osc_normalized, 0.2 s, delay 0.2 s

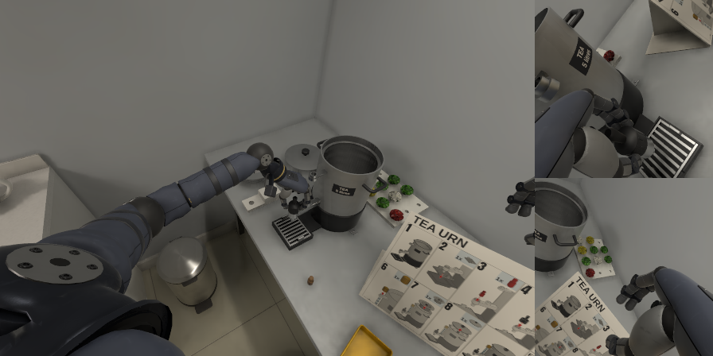R 501 -200 452, 0 0 -100, 98 18 0, 41, tips 15 19 124, 23 75 126, 6 75 126, -10 40 66, -22 39 60. L 573 203 158, -1 0 -100, -57 82 0, 33, tips 16 -22 124, 24 -70 126, 7 -69 125, -10 -42 56, -22 -42 51. Base. Camera 120 40 763, 61 35 -71, 50 -87 0

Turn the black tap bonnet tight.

[0.000, 0.000, 0.000, 0.000, 0.000, 0.000, 0.15, 0.000, 0.000, 0.000, 0.000, 0.000, 0.000, 0.000, 0.000, 0.000, 0.000, 0.000, 0.000, 0.000, 0.000, 0.000, 0.000, 0.000, 0.000, 0.000, 0.006, 0.535, 0.25, 0.000, 0.000, 0.000, 0.000, 0.000, 0.000, 0.000, 0.000, 0.000, 0.000, 0.000, 0.000, 0.000, 0.000, 0.000, 0.000, 0.000, 0.000]
